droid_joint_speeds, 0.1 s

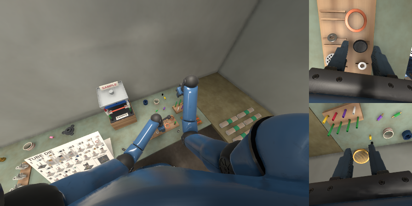R joints 10 20 115 0 -112 -19, 568 -302 312, 38 -7 -92, -12 99 -12, 35. L joints -42 17 73 9 -76 136, 437 -147 57, 7 -27 -96, -99 -11 -4, 50. Torso joints 785. Base. Camera 103 -14 902, 58 -11 -81, -19 -98 0

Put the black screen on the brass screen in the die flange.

[0.00, 0.00, 0.00, 0.00, 0.00, 0.00, 0.75, 0.02, -0.07, 0.06, 0.07, 0.09, 0.44, 0.47, 0.000, 0.000, 0.000, 0.00]
